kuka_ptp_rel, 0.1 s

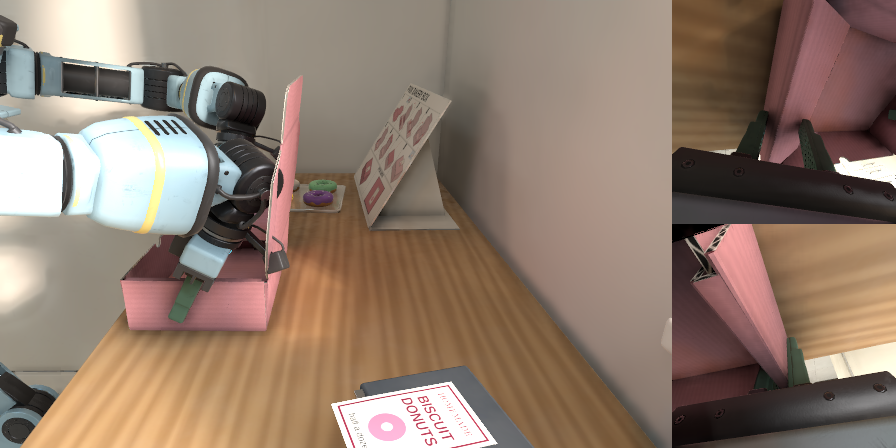R joints 109 21 -96 64 107 -99 46, 520 -150 32, -47 1 -88, -3 -100 0, 9. L joints 105 33 -84 86 99 -81 49, 529 114 65, -15 -31 -94, -2 -95 32, 39. Torso joints 409. Base. Camera 714 -726 368, 2 94 -35, 100 -2 0

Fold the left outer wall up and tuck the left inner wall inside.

R: PTP_REL {A1 0.02, A2 -0.01, A3 0.00, A4 0.07, A5 0.00, A6 0.00, A7 0.08}
R: GRIP(0.3)
L: PTP_REL {A1 0.25, A2 -0.43, A3 -0.24, A4 -0.22, A5 -0.27, A6 -0.53, A7 0.30}
L: GRIP(38.3)
